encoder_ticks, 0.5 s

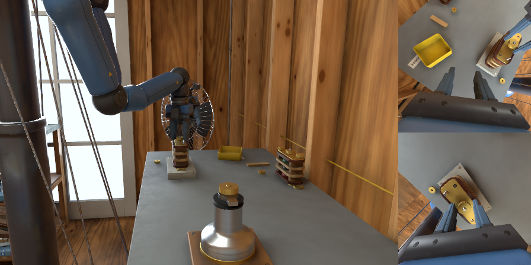R joints -47 16 90 0 -106 165, 387 118 990, 0 0 -100, 89 -46 0, 39. L joints 30 5 103 37 -108 95, 462 290 1014, 23 -52 -82, -91 -41 0, 45. Torso joints 831. Base. Camera 312 -972 1227, 13 97 -20, 99 -14 0
1509,2235,3074,2048,837,3925,39,2391,2104,3215,2466,820,3133,45,831,0,0,2048

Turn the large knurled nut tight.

1508,2237,3072,2049,836,3487,38,2391,2104,3215,2466,820,3133,45,832,0,0,2048
